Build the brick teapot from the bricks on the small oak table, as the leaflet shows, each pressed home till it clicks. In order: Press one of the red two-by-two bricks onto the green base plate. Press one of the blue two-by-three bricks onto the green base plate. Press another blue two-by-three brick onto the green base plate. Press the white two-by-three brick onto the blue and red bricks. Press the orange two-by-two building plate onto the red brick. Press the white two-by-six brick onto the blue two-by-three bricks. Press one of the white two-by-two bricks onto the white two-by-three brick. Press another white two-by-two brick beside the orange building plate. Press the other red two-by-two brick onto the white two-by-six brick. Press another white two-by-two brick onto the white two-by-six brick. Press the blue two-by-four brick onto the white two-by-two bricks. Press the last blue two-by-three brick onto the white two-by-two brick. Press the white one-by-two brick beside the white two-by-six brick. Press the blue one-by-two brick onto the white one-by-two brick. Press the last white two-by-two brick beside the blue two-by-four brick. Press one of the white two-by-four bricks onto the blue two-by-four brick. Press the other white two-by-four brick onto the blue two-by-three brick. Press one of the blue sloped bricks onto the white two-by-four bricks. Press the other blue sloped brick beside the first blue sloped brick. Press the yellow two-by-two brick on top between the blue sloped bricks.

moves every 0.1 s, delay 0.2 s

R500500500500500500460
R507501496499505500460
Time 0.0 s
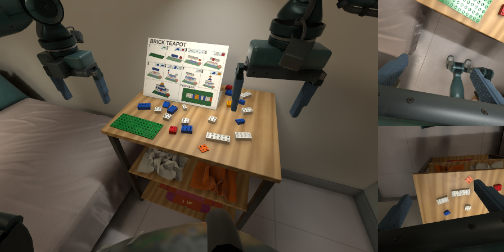C543 R539553317500600500402500517110e602509278 L428565348501600500599499483110e382522288 E509543

R519503490498512500460
R532506483497520501460
R541508478496526502460
R546511475496530502461
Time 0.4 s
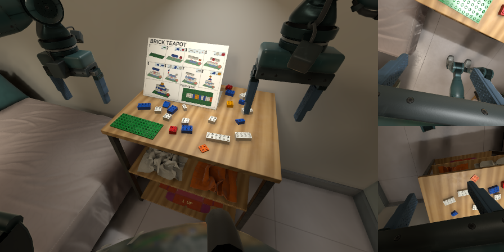C543 R547554313499600497406500534080e609511273 L428565348501600500599499483110e382522288 E509543

R546513475496531502500e535514456
R545516476496530503500e531517454
R544518477496530504500e528522452
R544520477496530504500
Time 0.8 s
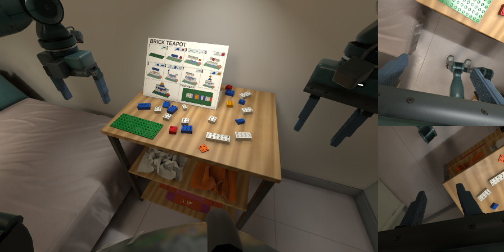C543 R567560302492599494432499573044e624518254 L428565348501600500599499483110e382522288 E509543

R544522477497529504500
R543522478498529504500
R543522479498530504500
R541519480499528504500
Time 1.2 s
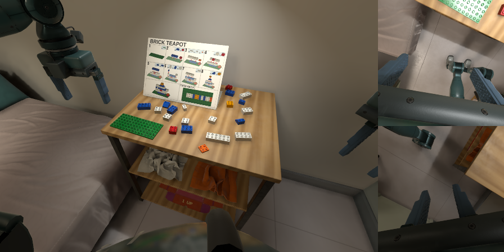C543 R588571290481598496477500597041e632531230 L428565348501600500599499483110e382522288 E509543

R539515481500526504500
R533509484500521503500
R524504488500516502500
R514502494500510501500
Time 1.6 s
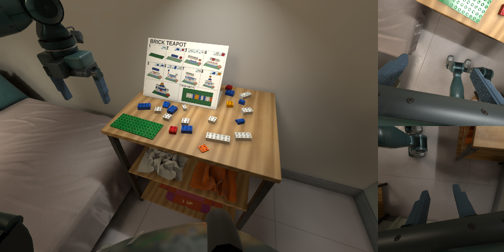C543 R604577282475597504513500599041e632541210 L428565348501600500599499483110e382522288 E509543

R506501498
hold
hold
hold
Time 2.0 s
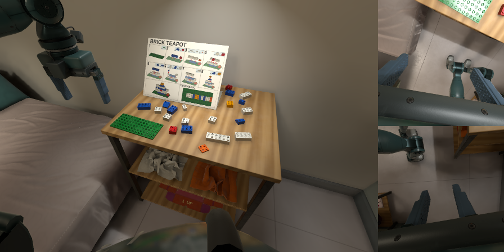C543 R606577281475597505519500598041e631542206 L428565348501600500599499483110e382522288 E509543

hold
B500500501
B501499505
B503498514
B506497524
B508496533
B509495541
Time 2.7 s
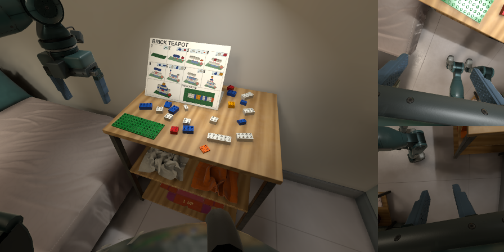C543 R606577281475597505519500598041e632542208 L428565348501600500599499483110e382522287 E509543

B511494549
B513494556
B514493562
B515492567
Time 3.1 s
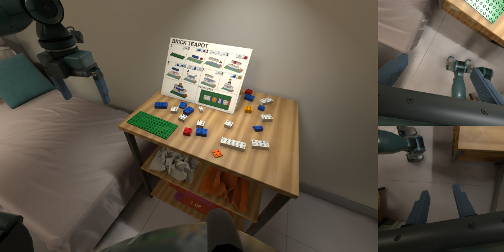C543 R606577281475597505519500598041e632542210 L428565348501600500599499483110e381522286 E509543

B516492572
B517491576
B518491578
B519491579
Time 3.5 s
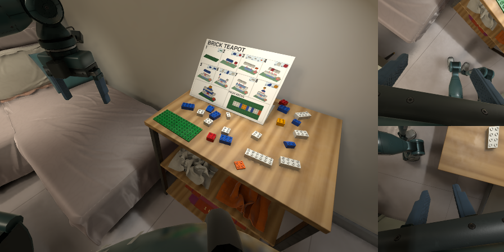C543 R606577281474597505519500598041e632542211 L427565348501600500599499483110e381522285 E509543

B518491579
B518491578
B517492576
B517492573
